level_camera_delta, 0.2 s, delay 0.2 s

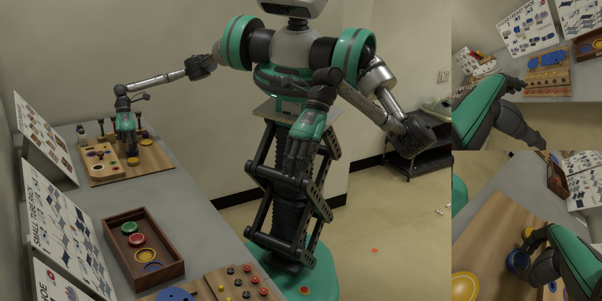R -389 793 1573, -1 100 0, 30 1 -95, 29, tips 15 25 124, 24 69 125, 6 69 125, -10 40 65, -22 39 59. L 178 530 954, 0 100 0, 56 0 83, 96, tips 15 12 123, 21 -106 124, 4 -106 125, -13 -107 122, -28 -104 102. Base. Camera 844, 0 46 89, 100 1 0

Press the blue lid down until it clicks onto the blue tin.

R500520500500500500503t500498500i500501500m500501500r499500501l500500500
